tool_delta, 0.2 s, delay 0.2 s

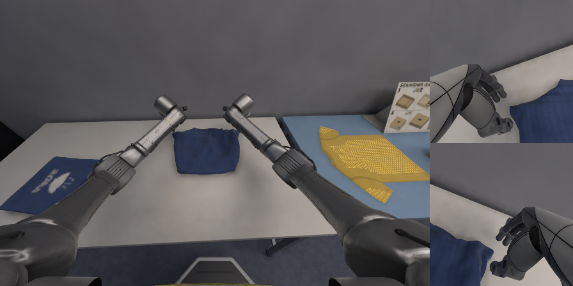R 146 570 688, -1 100 -3, 31 3 95, 40, tips 14 22 134, 25 79 135, 6 79 136, -11 79 131. L -249 569 673, 2 100 -3, 44 -3 -90, 40, tips 14 -23 134, 25 -79 135, 7 -79 135, -12 -79 132. Base. Head 0 46. Camera 646, 0 72 69, 100 0 0

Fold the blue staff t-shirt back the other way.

R503517534498500513499t500499500i500500501m500500499r500500500 L503485537501500495501t500500500i500499500r500500500 B500500500 E500500
